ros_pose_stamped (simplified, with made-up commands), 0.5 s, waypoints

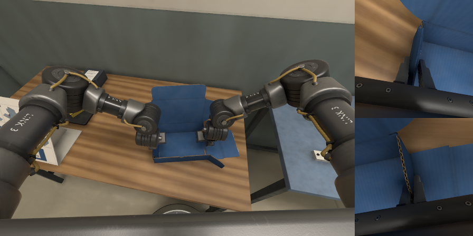R 488 -147 18, 34 3 -94, 7 -100 -1, 3. L 477 94 43, 42 1 -91, 3 -100 1, 19. Base. Head -2 53. Camera 123 -1 695, 60 -2 -80, -3 -100 0
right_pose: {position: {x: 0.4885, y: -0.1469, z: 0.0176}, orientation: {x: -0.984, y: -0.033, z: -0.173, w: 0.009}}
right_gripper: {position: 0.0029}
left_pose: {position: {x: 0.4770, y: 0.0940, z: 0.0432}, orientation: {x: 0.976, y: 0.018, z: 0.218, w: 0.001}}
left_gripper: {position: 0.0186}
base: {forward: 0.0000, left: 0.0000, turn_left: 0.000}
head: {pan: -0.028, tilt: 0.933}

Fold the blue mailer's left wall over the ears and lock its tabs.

right_pose: {position: {x: 0.4878, y: -0.1504, z: 0.0166}, orientation: {x: -0.985, y: -0.035, z: -0.170, w: 0.006}}
right_gripper: {position: 0.0041}
left_pose: {position: {x: 0.4773, y: 0.0967, z: 0.0211}, orientation: {x: 0.977, y: 0.017, z: 0.213, w: -0.003}}
left_gripper: {position: 0.0089}
